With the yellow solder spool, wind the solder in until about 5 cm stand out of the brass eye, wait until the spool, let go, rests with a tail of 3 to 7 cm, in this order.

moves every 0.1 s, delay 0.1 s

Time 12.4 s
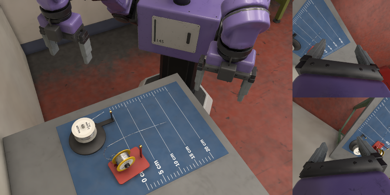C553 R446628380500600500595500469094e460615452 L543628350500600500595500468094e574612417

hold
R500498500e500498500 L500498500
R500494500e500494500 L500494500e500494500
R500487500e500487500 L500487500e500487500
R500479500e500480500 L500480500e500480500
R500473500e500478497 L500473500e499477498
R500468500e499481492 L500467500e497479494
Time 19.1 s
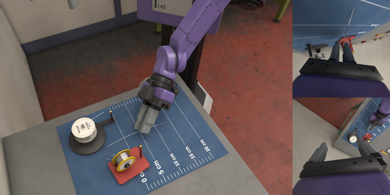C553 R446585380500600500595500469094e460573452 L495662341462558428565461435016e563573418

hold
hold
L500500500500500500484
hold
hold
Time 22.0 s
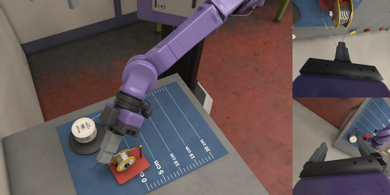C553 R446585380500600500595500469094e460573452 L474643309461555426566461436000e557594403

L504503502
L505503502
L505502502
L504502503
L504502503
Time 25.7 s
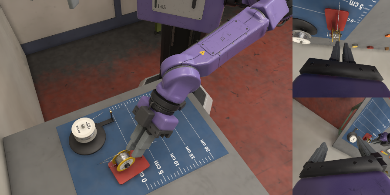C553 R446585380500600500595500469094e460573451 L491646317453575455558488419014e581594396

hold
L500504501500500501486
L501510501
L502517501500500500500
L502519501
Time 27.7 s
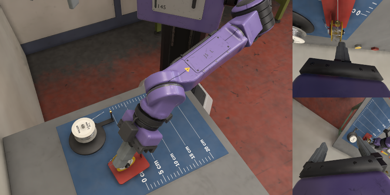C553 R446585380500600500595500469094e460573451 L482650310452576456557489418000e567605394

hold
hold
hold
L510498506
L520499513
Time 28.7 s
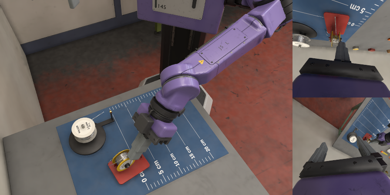C553 R446585381500600500595500469094e460573451 L491652316452575456557489419000e581597394

L492497496
L491492495
L490491494
L489492493
L488493492
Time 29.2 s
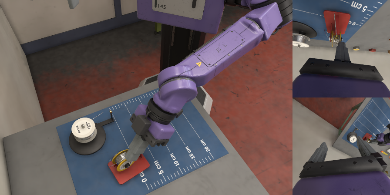C553 R446585380500600500595500469094e460572452 L489651315452576456557489418000e578599394

L488497492
L488499492
L488502492
L489503493
L491499494
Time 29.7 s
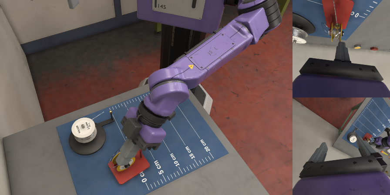C553 R446585380500600500595500469094e460572452 L484650311452576456557489418000e570603394

L495493496
hold
L499495500
hold
hold
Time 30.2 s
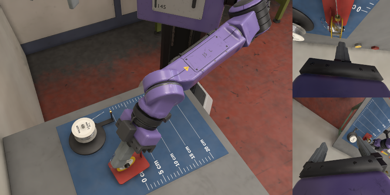C553 R446585380500600500595500469094e460572452 L481648310452576456557489419000e566606394

hold
L508498505
L515497510
L522500514
L524506515
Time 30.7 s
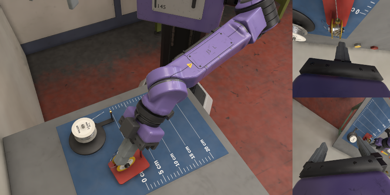C553 R446585380500600500595500469094e460572452 L484648312452576456557489419000e570602394

L522512514
L517516512
L509515507
L502510501
L495503497
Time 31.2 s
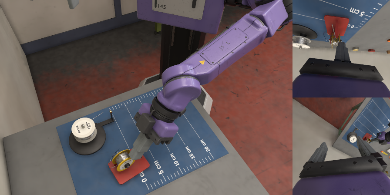C553 R446585380500600500595500469094e460572452 L491653317452576456557489419000e581596395

L492496495
L490491494
L490491494
L489493493
L489494493
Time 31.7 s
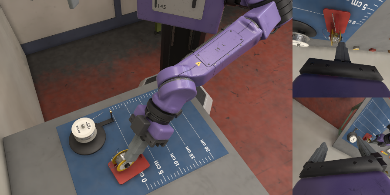C553 R446585380500600500595500469094e460572452 L488651314452576456557489418000e577598394

L488497492
L488499492
L488502492
L489503493
L491499495
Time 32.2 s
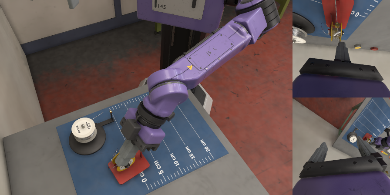C553 R446585380500600500595500469094e460572452 L483650311452576456557489418000e570603394

L494494497
L497492498
hold
hold
hold
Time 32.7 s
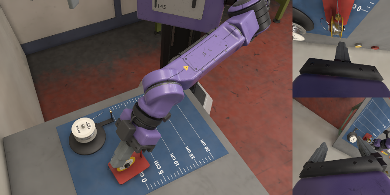C553 R446585380500600500595500469094e460572452 L481648310452576456557489419000e565605395

L502492505500500500540
L504483511500500500540
L506470519500500500540e520475503
L507463524500500500511
L508458527
L508457527
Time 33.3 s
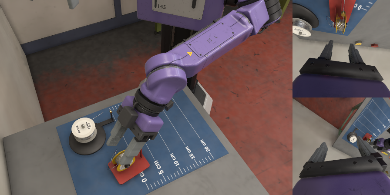C553 R446585380500600500595500469094e460573451 L483640315452576456557489419050e571598396

L507461525
L506467522
L505475517
L504481512
L502489507
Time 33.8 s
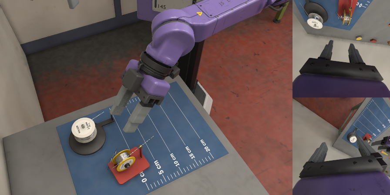C553 R446585381500600500595500469094e460573451 L485624326452576456557489419050e578586401

L501495503
hold
hold
hold
hold
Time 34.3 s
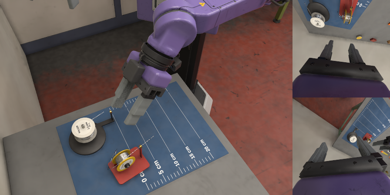C553 R446585380500600500595500469094e460573451 L486621327452576456557489418050e579584402

hold
hold
hold
hold
hold
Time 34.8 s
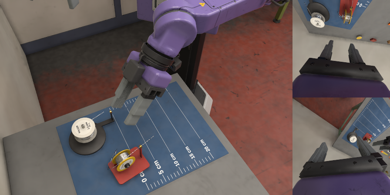C553 R446585380500600500595500469094e460573451 L486621327452576456557489418050e579584402

hold
hold
hold
hold
hold
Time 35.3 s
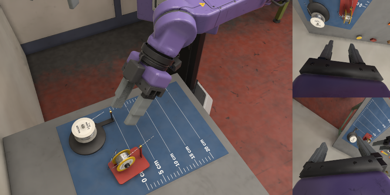C553 R446585380500600500595500469094e460573451 L486621327452576456557489418050e579584402

hold
hold
hold
hold
hold
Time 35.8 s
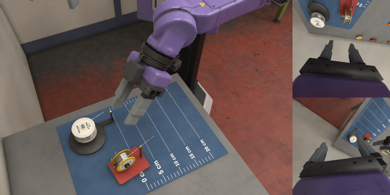C553 R446585380500600500595500469094e460573451 L486621327452576456557489418050e579584402

hold
hold
hold
hold
hold
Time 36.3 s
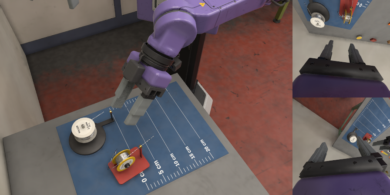C553 R446585380500600500595500469094e460573451 L486621327452576456557489418050e579584402

hold
hold
hold
hold
hold
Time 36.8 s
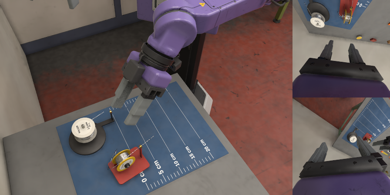C553 R446585380500600500595500469094e460573451 L486621327452576456557489418050e579584402

hold
hold
hold
hold
hold
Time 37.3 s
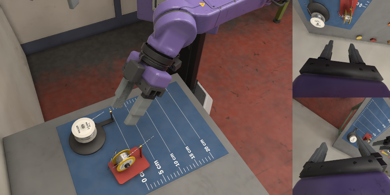C553 R446585380500600500595500469094e460573451 L486621327452576456557489418050e579584402

hold
hold
hold
hold
hold
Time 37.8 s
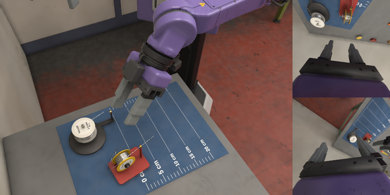C553 R446585380500600500595500469094e460573451 L486621327452576456557489418050e579584402

done
